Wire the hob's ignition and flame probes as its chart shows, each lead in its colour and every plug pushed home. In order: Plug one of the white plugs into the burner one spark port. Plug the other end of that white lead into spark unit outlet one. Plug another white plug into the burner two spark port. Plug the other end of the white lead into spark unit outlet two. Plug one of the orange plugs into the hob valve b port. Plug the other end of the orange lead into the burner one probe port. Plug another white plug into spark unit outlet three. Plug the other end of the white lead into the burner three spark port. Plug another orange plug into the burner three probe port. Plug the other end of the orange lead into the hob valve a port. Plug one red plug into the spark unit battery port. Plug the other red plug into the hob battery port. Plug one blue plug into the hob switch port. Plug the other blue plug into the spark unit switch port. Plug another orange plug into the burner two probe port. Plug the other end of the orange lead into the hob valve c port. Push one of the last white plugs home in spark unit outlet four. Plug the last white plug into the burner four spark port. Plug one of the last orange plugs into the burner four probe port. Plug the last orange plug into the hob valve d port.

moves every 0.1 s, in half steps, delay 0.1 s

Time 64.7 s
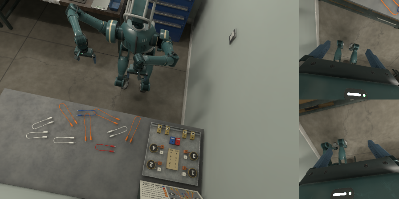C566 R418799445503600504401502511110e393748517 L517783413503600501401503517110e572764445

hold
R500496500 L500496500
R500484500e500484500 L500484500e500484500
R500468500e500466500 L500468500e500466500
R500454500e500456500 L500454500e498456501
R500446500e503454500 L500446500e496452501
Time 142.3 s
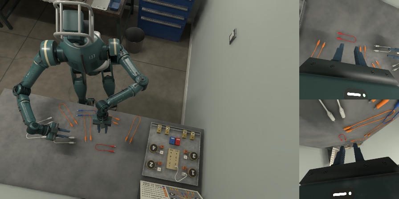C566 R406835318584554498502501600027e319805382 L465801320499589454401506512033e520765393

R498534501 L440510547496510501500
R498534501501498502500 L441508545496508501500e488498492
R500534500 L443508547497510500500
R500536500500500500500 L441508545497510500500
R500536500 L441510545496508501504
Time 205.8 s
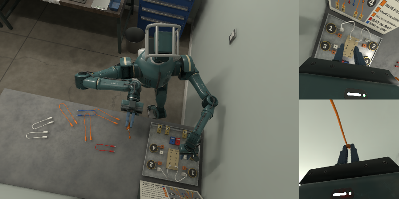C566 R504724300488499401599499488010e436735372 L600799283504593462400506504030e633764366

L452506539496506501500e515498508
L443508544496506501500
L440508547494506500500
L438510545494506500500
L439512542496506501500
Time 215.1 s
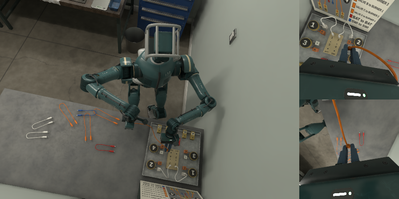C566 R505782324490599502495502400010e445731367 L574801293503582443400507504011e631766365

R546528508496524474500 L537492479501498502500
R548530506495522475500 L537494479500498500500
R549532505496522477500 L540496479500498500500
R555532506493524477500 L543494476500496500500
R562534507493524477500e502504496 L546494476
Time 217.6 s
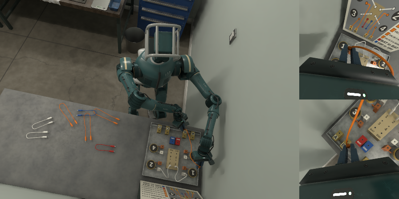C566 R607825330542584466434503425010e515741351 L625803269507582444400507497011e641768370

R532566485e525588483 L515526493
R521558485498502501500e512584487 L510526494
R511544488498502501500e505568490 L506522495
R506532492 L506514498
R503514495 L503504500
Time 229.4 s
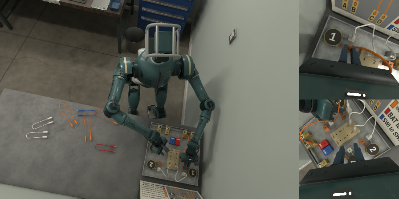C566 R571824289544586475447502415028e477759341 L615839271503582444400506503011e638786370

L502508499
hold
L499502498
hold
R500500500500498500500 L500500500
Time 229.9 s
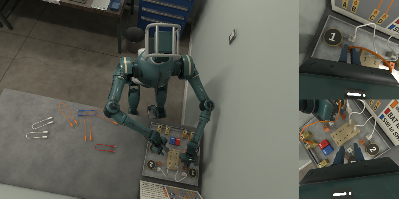C566 R571824289544586475447502415028e477759341 L615840270503582444400506503011e638787370

hold
hold
hold
L500506500
L500512500
L500514500
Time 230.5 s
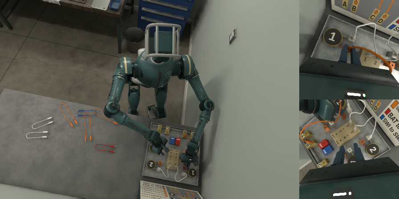C566 R571824289544586475448502415028e477759341 L615841270503582444400506503011e638787370

L502514499
L502516499
L502518499
L502518499
L502520499
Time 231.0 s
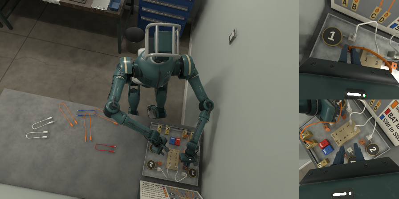C566 R571823289544586475448502415028e477759341 L615842270503582443400506503011e637788370

L502522499
L502520499
L500518500
L502522499
L502524499
hold
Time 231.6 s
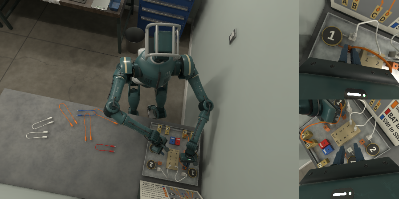C566 R571823289544586475448502415028e477759341 L615843270503582443400506503011e637789370

L502526499
hold
hold
L502528499
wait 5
L502518499
L500510500
L500508500
hold
hold
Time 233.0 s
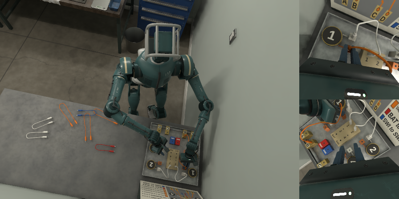C566 R571824289544586475448502415028e477759341 L615843270503582443400506503011e637789370

hold
L500502500
L502500499
R500502500 L502498499
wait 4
L500498500500500500515
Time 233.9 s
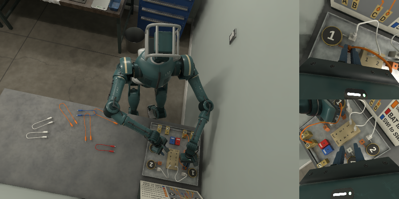C566 R571824289544586475448502415028e477759341 L615843270503583444400506504011e637789370

L500500500500500500514
hold
hold
hold
hold
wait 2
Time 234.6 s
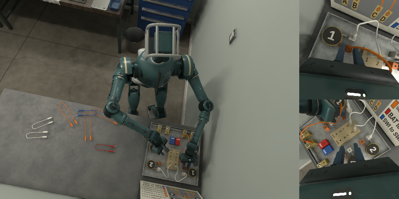C566 R571824289544586475448502415028e477759341 L615843270503583444400506503025e637789370

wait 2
R496496501500506500500 L501490507502500499500
R490490501501510502500 L502478517
R482484500503514503500 L501466526504500499500
R476482500504520507500e498468507 L500458531507500499500
R472478501506526510500 L500448534513500500500
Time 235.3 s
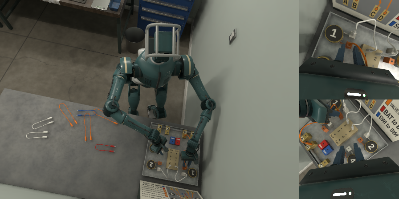C566 R567821289540587473441502420028e476757342 L615838275504584446400507504025e641787371

R468474506509528511500 L500446537520500501505
R464474504512528511500 L497448534524500500500
R463476503513528512500 L496452530526500499500
R467484505515528511500 L494454521521500500500
R468492506515528511500 L493456514514500501500
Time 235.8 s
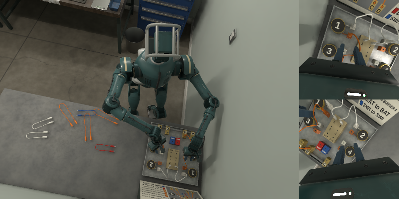C566 R557815290523593473421502438028e477748344 L615823283504593463400506505030e643778371

R470498505515528511500 L488456505
R470502505515528508500e513488502 L482454497502498499500e487470490
R473502505517528507500 L476454494
R473500505517528507500 L474456491500498500500
R474502507517528507500 L474462491
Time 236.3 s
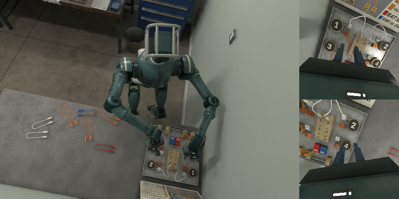C566 R548815292510598483407503462028e479745345 L610811283504594467400506504030e639771368

R477504507515528505500 L475468492
R478502505517528504500 L481476493
R478500505517528504500 L489484496500498500500
R481500506517528504500 L493490498
R482502507517528501500 L497492497
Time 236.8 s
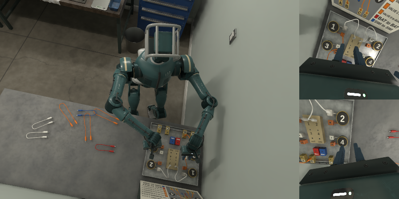C566 R540816294502600498401502489028e481746344 L605804282504594467400505503030e634767366

R482502507518528500500 L497494497
R481500506518528500500e502504499 L496494498
R483500504517526498500 L496494498
R483500504516526497500 L497494500
R483502504516528497500 L497496500
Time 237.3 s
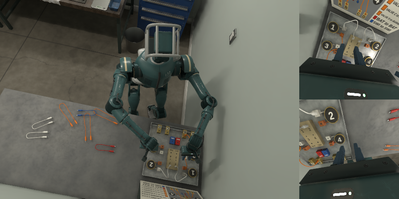C566 R535816297505599514401502516028e481748343 L604802281504594467400505503030e632766365

R484502503516528497500 L497496497
R485502505517528496500 L499496498
R485502505518528493500 L499496498
R484502503516528491500 L499496498
R487502503515528493500 L497496500
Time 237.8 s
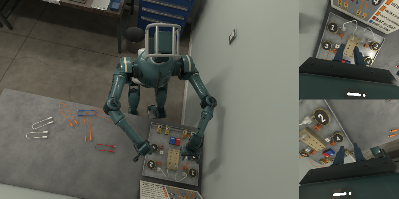C566 R531817299515595527409502542028e478752343 L603801281504594467400505503030e631765365

R489500502515528493500e483506502 L497496500499500498500
R489500502516528491500
R489502502515528490500 L500498500498500501500
R490504501514528488500 L499498498
R489502499514528488500
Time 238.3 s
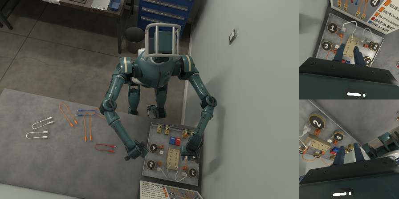C566 R528817301531589534424502565028e472755343 L603800281504594466400505503030e631765365

R489502499512526487500 L499498498
R492502499512526487500
R492502499512528487500 L499498498499500498500
R492502497511528485500 L498498501
R492502497510528484503 L498498501
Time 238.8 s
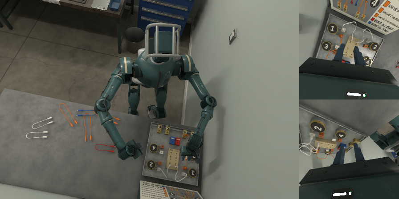C566 R527818301551579533444501583028e463759345 L603800280505594465400506503030e631765365

R492502497508528485500 L500498500498500501500
R492504497507526483496
R493502495507526483500e459530517 L500498500
R493502492507528483500
R493502492506528482500 L499500498
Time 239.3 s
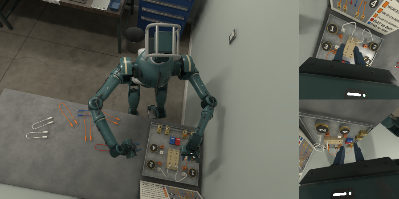C566 R526818300570568523468501595027e452765349 L602799281504593464400505503030e632765365

R492502494504528480500e457532524 L499500498499500498500
R493502495504524483500
R495502494502520487500
R499500496501514492500 L502500499498500501500
R499502498502510493500
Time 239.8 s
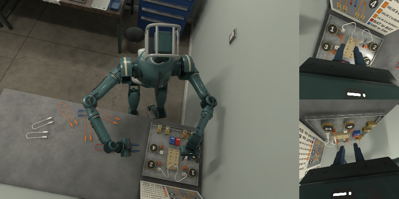C566 R525818297582556508490501600027e442772355 L602799280505593464400506503030e631765365

hold
R499500498499502498500
hold
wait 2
B500499500
B499497500
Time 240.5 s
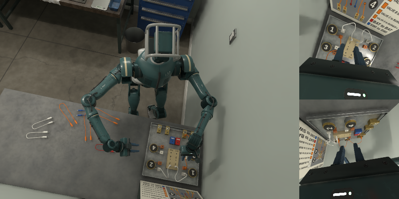C566 R525818297584554505494501600027e440773357 L602799280504593463400506503030e632765365

B498495500
B497493500
B497491500
B497489500
B496487500
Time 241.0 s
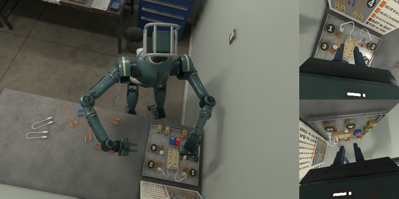C566 R522818298584554505494501600027e437773357 L599799281504593463400506503030e628765365

B495484500
B494482500
B493481500
B493480500
B492478500
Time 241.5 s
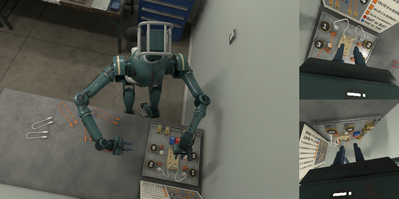C566 R513818299584554505494501600027e427773359 L590799282504593463400506503030e619765367

B492476500
B492474500
B491472499
B490471499
B490470500
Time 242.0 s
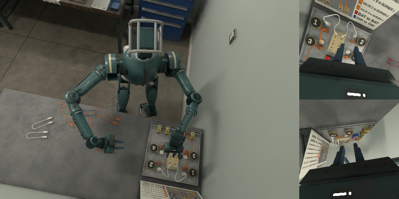C566 R497818302584554504494501600027e409773362 L574799285504593463400506503030e601765370

B489469500
L500500500 B489468500
B489466500
B488464500
B488464500
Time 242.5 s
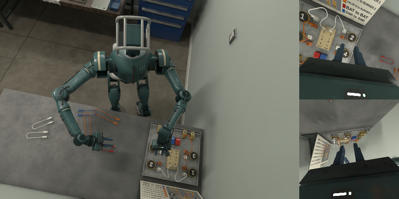C566 R480818304584554504494501600027e395773364 L557799288504593463400506503030e587765372

B488464500
B487462500
B487462500
B487462499
B487461499
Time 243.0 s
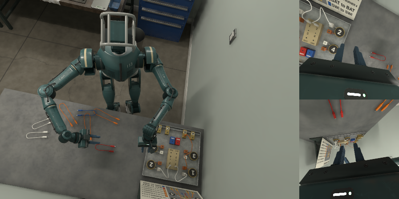C566 R458818308584554504494501600027e373773368 L535799291504593463400506503030e565765376

B487460500
B487460500
B486460500
B486460500
B487460500
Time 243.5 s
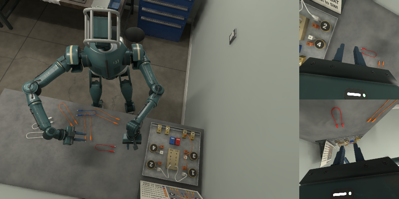C566 R436818312584554504494501600027e350773371 L512799295504593463400506503030e542765379

B487460500
B487461500
B487461500
B487462499
B487463499
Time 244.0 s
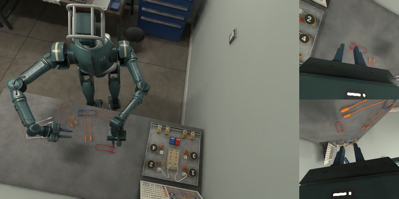C566 R413818316584554504494501600027e327773375 L489799298504593463400506503030e519765383

B487463500
B488464500
B488465500
B489466500
B489467500
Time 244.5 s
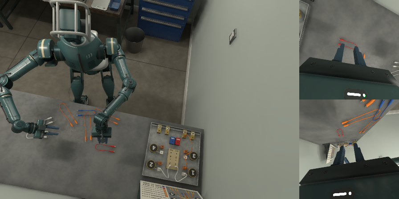C566 R391818319584554504494501600027e306773379 L468799302504593463400506503030e498765386

B489468500
B490470500
B490471500
B491473500
B491473500
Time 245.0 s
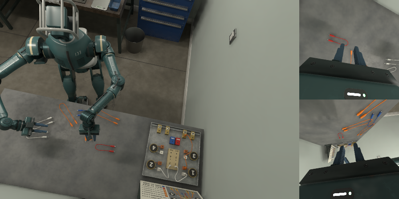C566 R373818322584554504494501600027e288773382 L450799305504593463400506503030e480765389

B492475500
B493477500
B493480499
B493481499
B494483500
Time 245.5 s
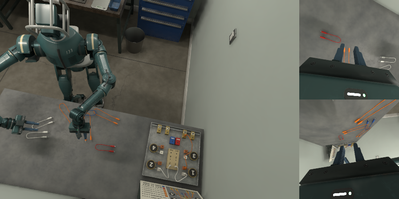C566 R359818324584554504495501600027e274773384 L436799307504593463400506503030e466765392

B495484500
B496486500
B496488500
B497491500
B497493500
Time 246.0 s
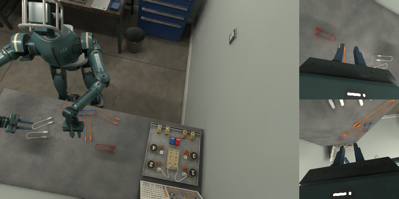C566 R350818326584554504495501600027e265773386 L427799308504593463400506503030e457765393

B498495500
B499496500
hold
hold
hold
